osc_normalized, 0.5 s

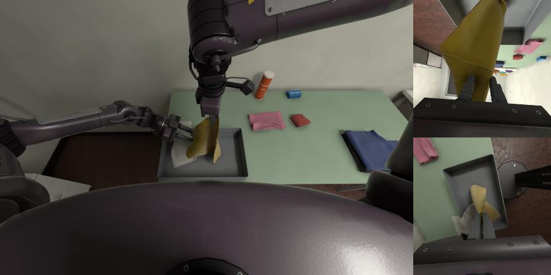R 396 -21 473, -1 -6 -100, -99 17 0, 4. L 417 69 305, -15 -87 -47, 99 -17 0, 30. Base. Head 0 62. Camera 121 2 852, 47 0 -88, 0 -100 0

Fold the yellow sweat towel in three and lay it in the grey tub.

[0.000, 0.000, 0.000, 0.000, 0.000, 0.000, 0.89, 0.006, 0.011, 0.004, 0.001, -0.005, -0.003, 0.46, 0.000, 0.000, 0.000, 0.000, 0.000]
